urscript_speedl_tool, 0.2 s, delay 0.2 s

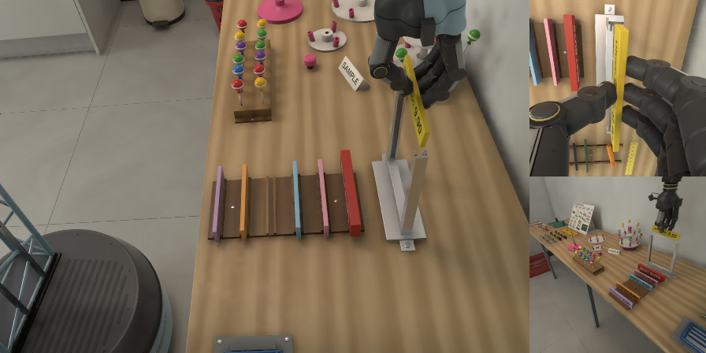R 178 493 596, 9 99 6, 100 -9 -1, 1, tips 0 -11 174, 30 12 178, 0 13 178, -30 13 178. Camera 762, -7 75 65, 100 10 0

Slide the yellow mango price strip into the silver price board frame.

speedl(in_tool([-0.003, -0.007, 0.050, -0.18, -0.22, 0.06]), a=5)
rq_move(254)
set_thumb([0.000, 0.000, 0.000])
set_index([0.000, 0.000, 0.000])
set_middle([0.000, 0.000, 0.000])
set_ring([0.000, 0.000, 0.000])
